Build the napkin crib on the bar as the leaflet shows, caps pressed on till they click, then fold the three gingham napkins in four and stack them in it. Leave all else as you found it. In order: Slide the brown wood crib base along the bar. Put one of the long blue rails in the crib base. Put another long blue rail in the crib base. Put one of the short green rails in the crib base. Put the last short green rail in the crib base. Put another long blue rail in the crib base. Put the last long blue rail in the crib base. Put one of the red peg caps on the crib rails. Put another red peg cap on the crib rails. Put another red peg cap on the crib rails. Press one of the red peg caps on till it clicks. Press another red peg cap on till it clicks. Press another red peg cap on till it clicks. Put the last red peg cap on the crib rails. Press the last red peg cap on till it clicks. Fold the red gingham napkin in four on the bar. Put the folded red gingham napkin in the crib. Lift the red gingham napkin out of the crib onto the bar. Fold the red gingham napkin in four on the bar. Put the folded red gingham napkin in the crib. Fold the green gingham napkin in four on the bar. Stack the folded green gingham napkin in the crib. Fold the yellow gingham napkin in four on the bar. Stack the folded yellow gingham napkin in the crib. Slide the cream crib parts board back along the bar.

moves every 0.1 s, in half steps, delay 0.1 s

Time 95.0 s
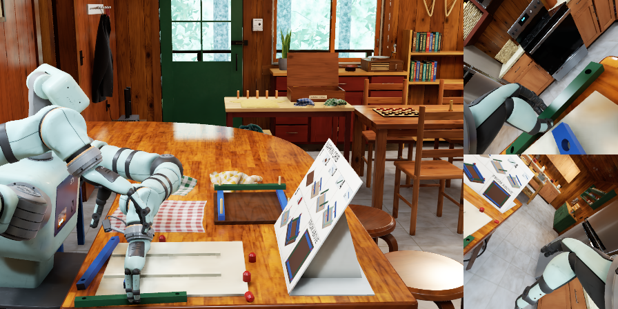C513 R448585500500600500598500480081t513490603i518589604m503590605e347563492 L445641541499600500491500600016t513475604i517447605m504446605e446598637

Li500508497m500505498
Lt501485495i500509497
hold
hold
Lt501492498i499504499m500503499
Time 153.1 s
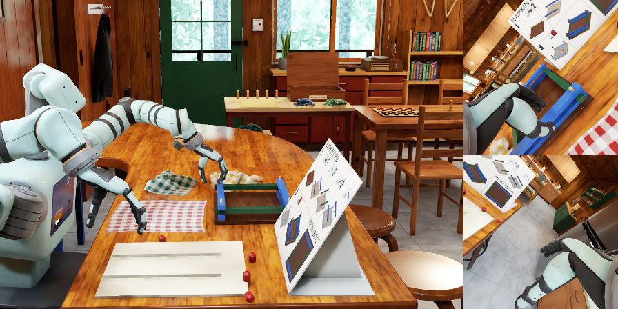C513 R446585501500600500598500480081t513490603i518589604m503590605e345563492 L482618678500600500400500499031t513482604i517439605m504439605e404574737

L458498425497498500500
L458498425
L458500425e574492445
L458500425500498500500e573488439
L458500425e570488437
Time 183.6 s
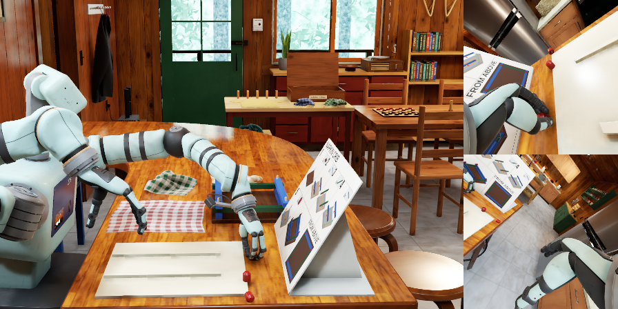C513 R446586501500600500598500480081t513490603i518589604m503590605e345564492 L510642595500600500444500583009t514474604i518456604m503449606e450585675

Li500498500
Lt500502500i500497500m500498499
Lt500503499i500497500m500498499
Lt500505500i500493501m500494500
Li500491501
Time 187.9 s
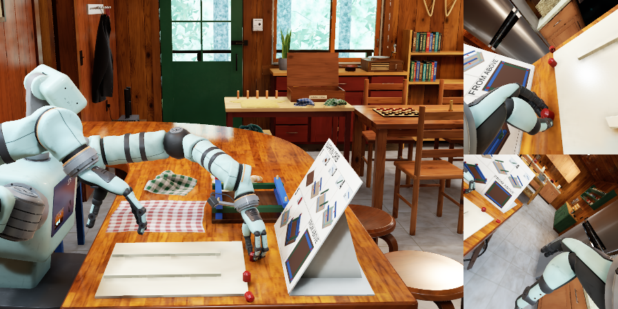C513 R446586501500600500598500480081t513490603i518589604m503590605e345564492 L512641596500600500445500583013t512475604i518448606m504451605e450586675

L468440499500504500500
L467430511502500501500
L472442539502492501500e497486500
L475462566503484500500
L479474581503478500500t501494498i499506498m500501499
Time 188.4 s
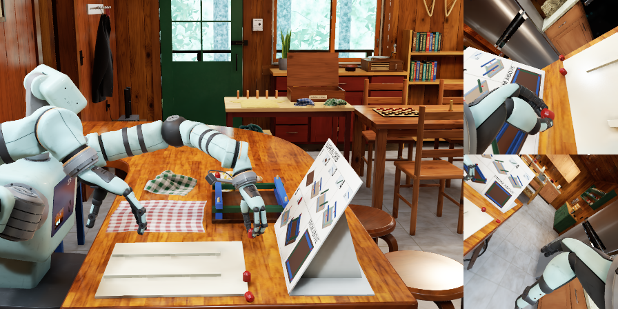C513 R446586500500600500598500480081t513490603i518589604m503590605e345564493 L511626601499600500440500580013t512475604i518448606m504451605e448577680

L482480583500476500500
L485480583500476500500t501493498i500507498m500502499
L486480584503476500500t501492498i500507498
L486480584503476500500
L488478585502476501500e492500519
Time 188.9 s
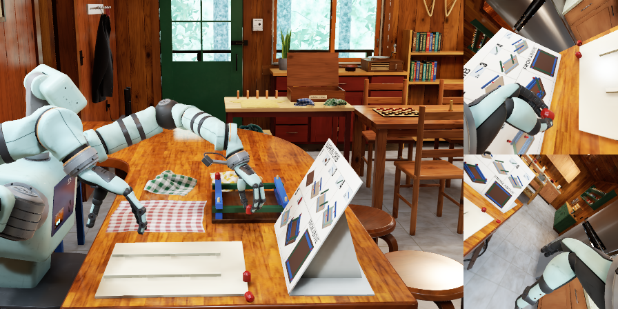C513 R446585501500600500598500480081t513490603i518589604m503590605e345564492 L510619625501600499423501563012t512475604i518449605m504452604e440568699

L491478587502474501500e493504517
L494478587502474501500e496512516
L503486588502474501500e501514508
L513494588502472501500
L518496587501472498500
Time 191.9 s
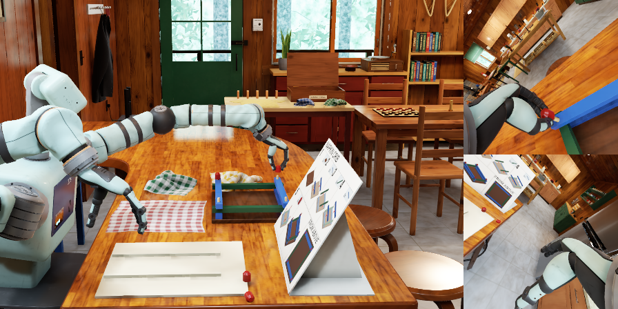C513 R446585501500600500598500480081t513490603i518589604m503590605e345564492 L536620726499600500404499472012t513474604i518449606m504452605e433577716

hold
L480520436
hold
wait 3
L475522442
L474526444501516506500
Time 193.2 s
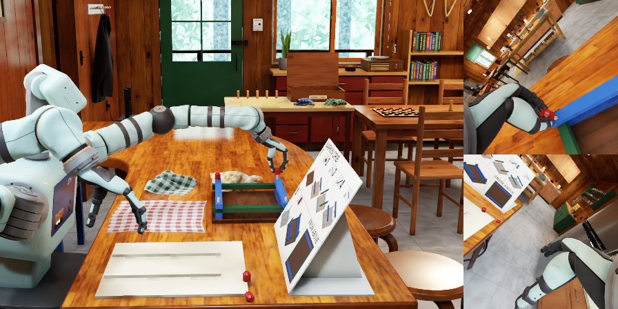C513 R446585501500600500598500480081t513490603i518589604m503590605e345564492 L536622726499600499404499472012t512474605i518449606m504452605e432578717

L478526442
L478526442
L479526443
L479526443
L478526442
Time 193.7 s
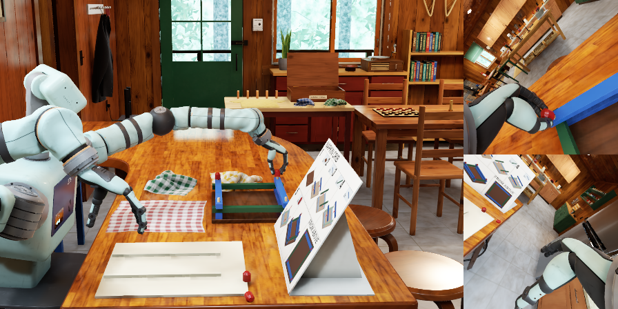C513 R446585501500600500598500480081t513490603i518589604m503590605e345564492 L536624726499600499404499472012t512474605i518449606m504452605e432578717

L478526442501514506500
L479526443
L478524445
L478522445
hold
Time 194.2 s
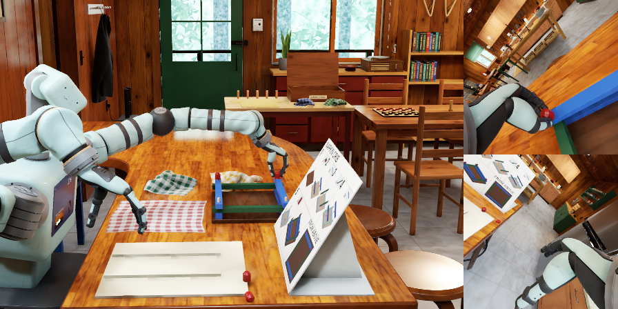C513 R446585501500600500598500480081t513490603i518589604m503590605e345564492 L535625726499600500404499471011t512474605i518449606m504452605e432579717

L478518445
L479518443
hold
hold
hold
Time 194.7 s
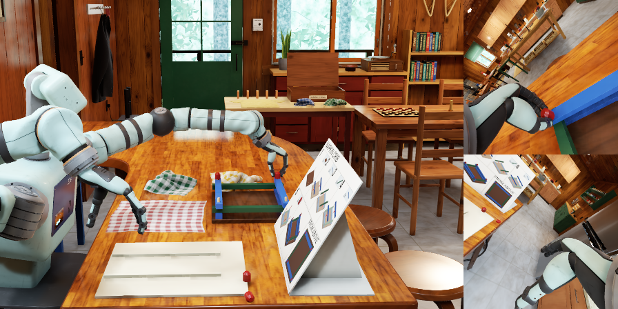C513 R446585501500600500598500480081t513490603i518589604m503590605e345564492 L535625726499600500404499471011t512474605i518449606m504452605e432579717

hold
Lt501495499i500505499
Lt500499500i500501500m500501500
Lt500501500i500499500m500499500
Lt500502500i500498500m500498500
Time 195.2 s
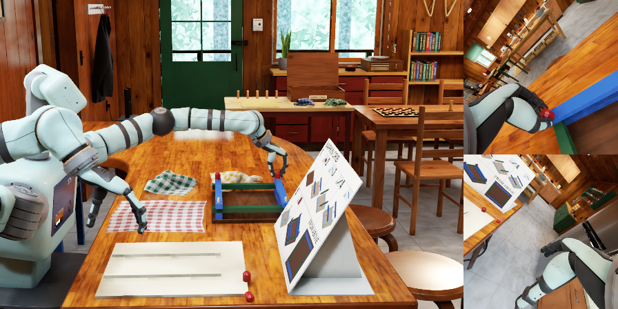C513 R446585501500600500598500480081t513490603i518589604m503590605e345564492 L535625726499600500404499471013t512475605i518448606m504452605e432579717

Lt500502500i500498500m500497500
Lt500503500i500497500m500497500
L480518442t500506499i500494499m500492500
Lt500504499m500492500
hold
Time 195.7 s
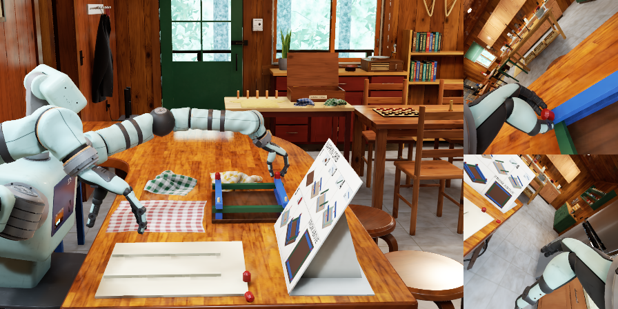C513 R446585501500600500598500480081t513490603i518589604m503590605e345564492 L536625726499600500404499471023t512479605i518443606m504445605e432579717

Li500499500
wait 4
L478520442
hold
L478520445
hold
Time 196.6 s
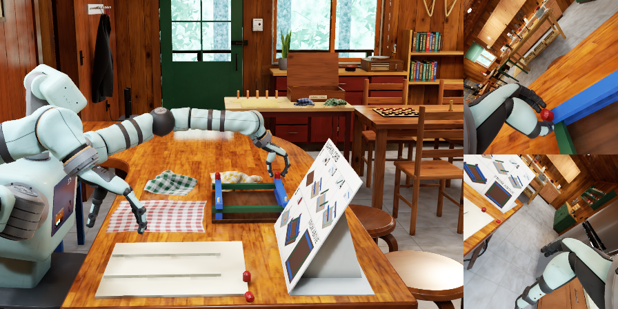C513 R446585501500600500598500480081t513490603i518589604m503590605e345564492 L536626726499600500404499471027t512481604i518441605m504441605e432579717

hold
L479500440
L478478438502518504500
L471468427502520504500
L464468417502522504500
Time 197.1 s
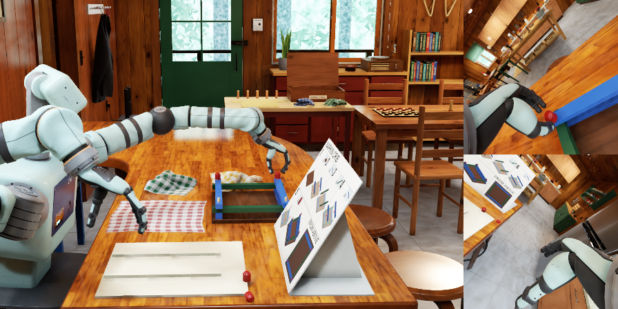C513 R446585501500600500598500480081t513490603i518589604m503590605e345564492 L536621725500600500404500472027t512481604i518441605m504441605e432577717

L457480405502524504500
L452498396502524504500
L451504393500524503500
L452504399500524503500
L453504404502524501500
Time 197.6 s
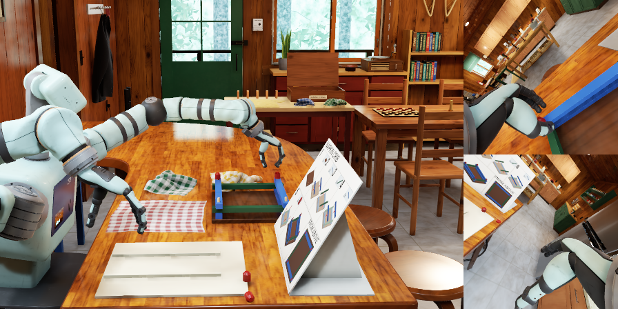C513 R446585501500600500598500480081t513490603i518589604m503590605e345564492 L528614710501600500402501482027t512481604i518441605m504441605e425571722

L455502408502522501500e533498465
L457500412499520502500e537500462
L458498415499518502500
L463502414499518502500
L470504415499520502500
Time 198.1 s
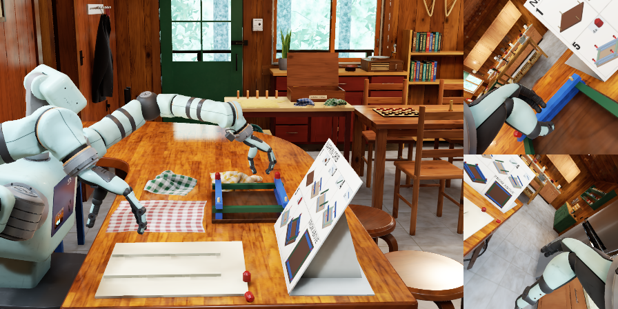C513 R446585501500600500598500480081t513490603i518589604m503590605e345564492 L519613688502600500400502499027t512481604i518441605m504441605e422567722

L479504416499518502500
L484504417500516500500
L482506416500518500500
L484506417500518500500e560510434
L484504417500516500500
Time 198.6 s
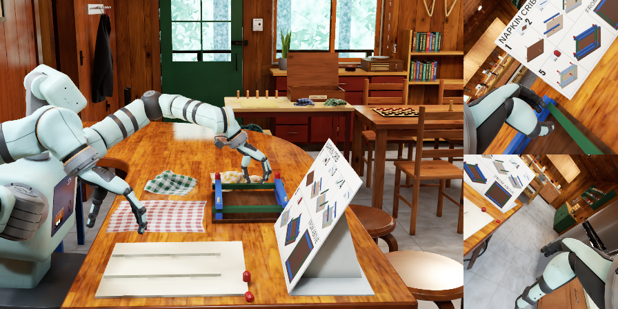C513 R446585501500600500598500480081t513490603i518589604m503590605e345564492 L515614664501600500401501516027t512481604i518441605m504441605e427566717

L482502416500516500500
L482506416499518502500
L484506417499518502500
L484506417498518499500
L484506417498516499500
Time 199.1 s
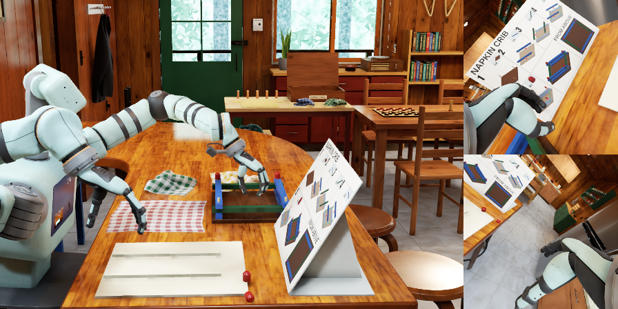C513 R446585501500600500598500480081t513490603i518589604m503590605e345564492 L512615640500600500405500532027t512481604i518441605m504441605e434564705

L481504417500516500500
L481504417500518500500
L482504418498518499500e541532419
L482504418498516499500
L484504417498516499500
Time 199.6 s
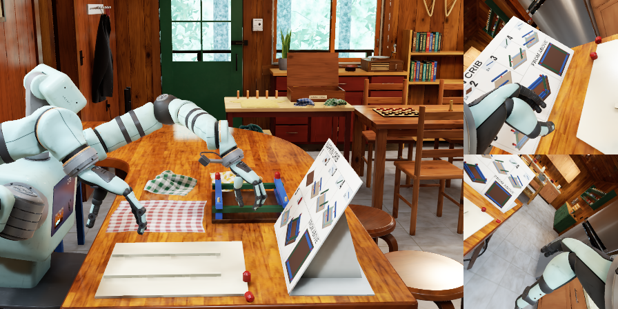C513 R446586501500600500598500480081t513490603i518589604m503590605e345564492 L508617617501600500412500547027t512481604i518441605m504441605e441564691

L482504416498518499500
L481504417500518500500
L481504420500516500500
L482510418498512499500
L485518418500510497500
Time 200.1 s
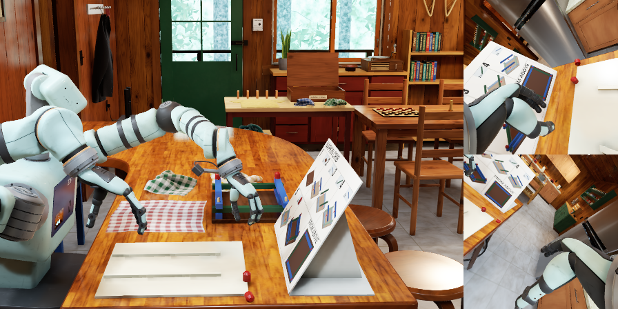C513 R446586501500600500598500480081t513490603i518589604m503590605e345564492 L506618593500600500421500561027t512481604i518441605m504441605e445567674

L487522419
L486526421500504500500e500562387
L484530419500504500500
L477532422
L474544447500504500500
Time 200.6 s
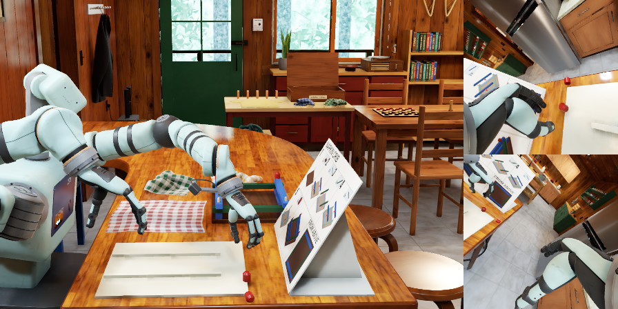C513 R446585501500600500598500480081t513490603i518589604m503590605e345563492 L505624570500600501424499565027t512481604i518441605m504441605e445574651

L473552476
L470548493
L466536500
L461520496
hold
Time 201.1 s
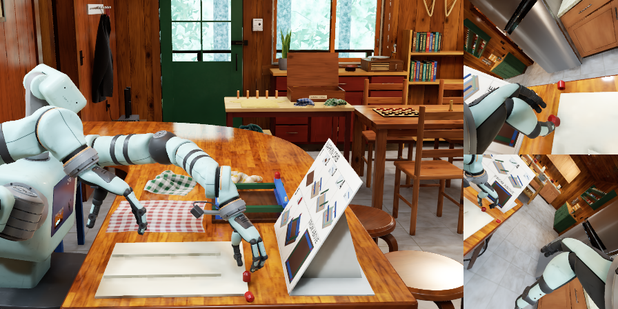C513 R446586501500600500598500480081t513490603i518589604m503590605e345563492 L507634563500600500423500563027t512481604i518441605m504441605e444582642

hold
hold
hold
hold
hold
hold
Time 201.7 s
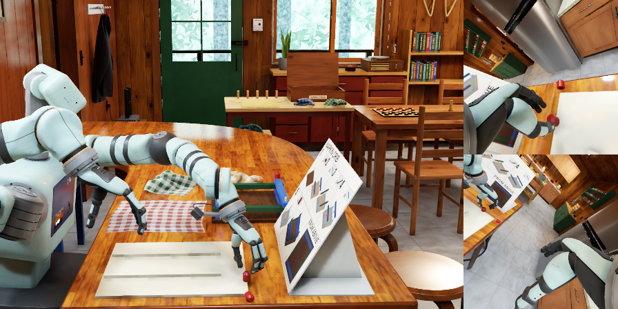C513 R446586501500600500598500480081t513490603i518589604m503590605e345563492 L507634563500600500423500563027t512481604i518441605m504441605e444582642

hold
L461518496
L461528499
L461532499
L461528496
L459518495
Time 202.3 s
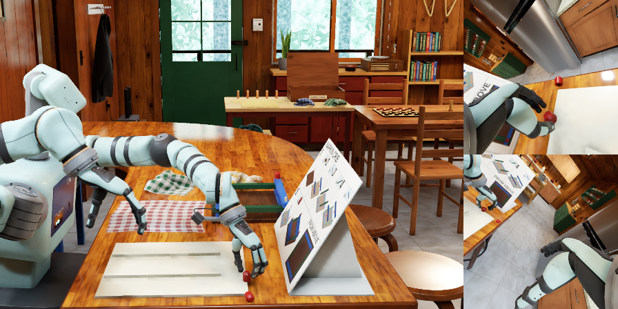C513 R446586501500600500598500480081t513490603i518589604m503590605e345563492 L507638564500600500423500563027t512481604i518441605m504441605e445584643

hold
hold
L459506492
hold
hold
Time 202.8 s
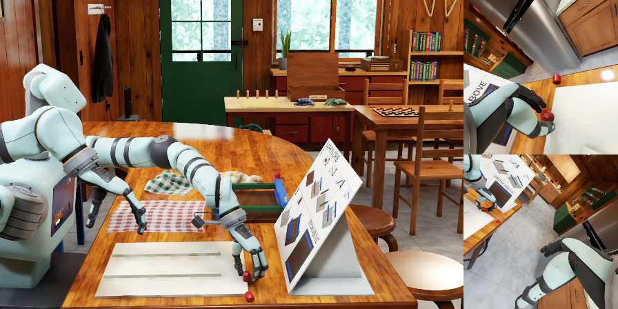C513 R446585501500600500598500480081t513490603i518589604m503590605e345563492 L507640564501600500423500564027t512481604i518441605m504441605e445585643

L459506495
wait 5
L458506497
hold
L459504495
L459504495
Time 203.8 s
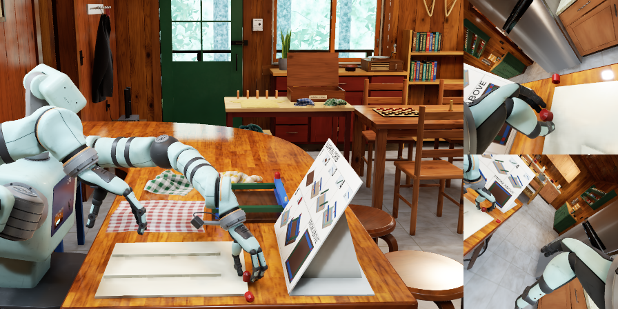C513 R446586501500600500598500480081t513490603i518589604m503590605e345563492 L507640564501600500423500564027t512481604i518441605m504441605e445585643

hold
Lt501495500i500505500m500504500
hold
Li500505500m500504500
Lt500496500i500505500m500505500
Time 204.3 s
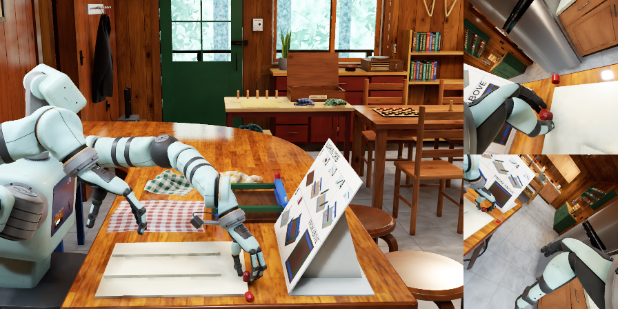C513 R446586501500600500598500480081t513490603i518589604m503590605e345563492 L507640564500600500423500564021t513478604i518444605m504444605e445585643

Li500505500
Lt500497500i500505500m500505500
Lt500502500i500500499m500505500
Li500499499m500505500
Lt500497499i500503499m500500499
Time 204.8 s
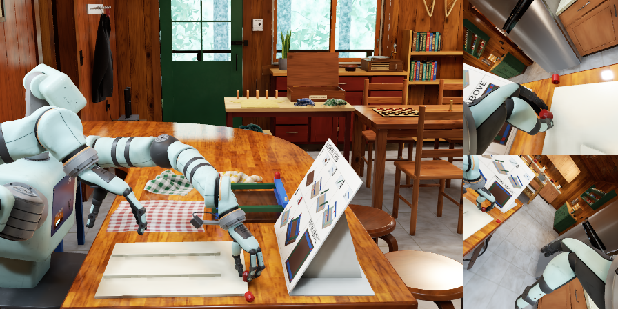C513 R446586501500600500598500480081t513490603i518589604m503590605e345563492 L507640564500600500423500564014t513476605i518449606m504450605e445585643

Lt501492498i500507499m500500499
Lt500494499i500505499
hold
Li499504499
Lt501496499
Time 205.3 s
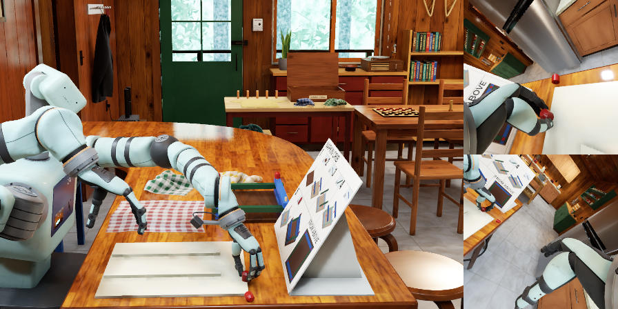C513 R446586501500600500598500480081t513490603i518589604m503590605e345563492 L507640564500600500423500564013t512475604i518450605m503451605e445585643

hold
L461496496
L457478501
L454460509500506500500e497498493
L454444519501504498500
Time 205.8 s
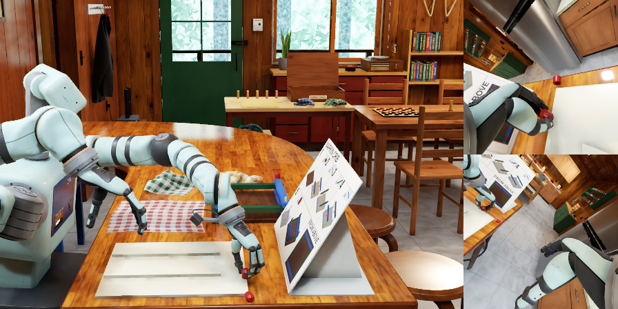C513 R446586501500600500598500480081t513490603i518589604m503590605e345563492 L507637565500600500423500564013t512475604i518449606m503451605e445583645

L463444537503500500500
L476464561502496501500t502494499i500505498
L485482578502494501500i500506498
L492488583502492501500t502493499
L496486584502490501500
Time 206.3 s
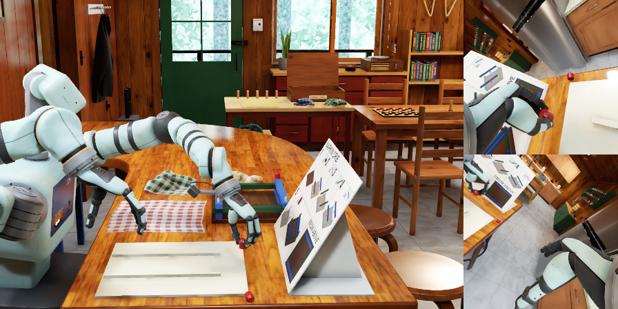C513 R446585501500600500598500480081t513490603i518589604m503590605e345564492 L505624578502600499419502558012t512475604i518450605m503451605e446570659

L496486584502490501500e508514540
L496486584502490501500
L499484583502488501500
L501484584502488501500
L501484584502488501500
